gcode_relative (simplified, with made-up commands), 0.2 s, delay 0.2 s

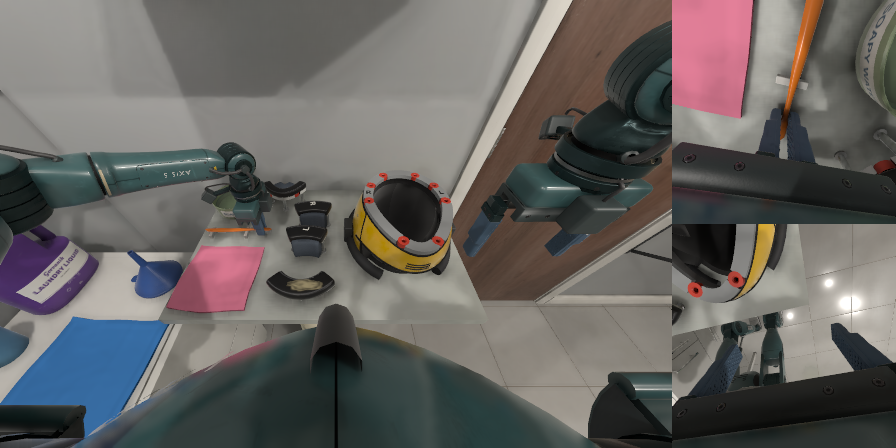R 302 -252 225, 0 0 -100, 0 -100 0, 110. L 518 204 21, 1 0 -100, 100 0 1, 10. Base. Head 0 47. Camera 109 0 477, 68 0 -73, 0 -100 0

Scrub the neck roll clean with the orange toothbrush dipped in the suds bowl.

T2 G91 G1 X1.8 Y4.1 Z24.3 A4.4 B0.1 C0.0 S0.0
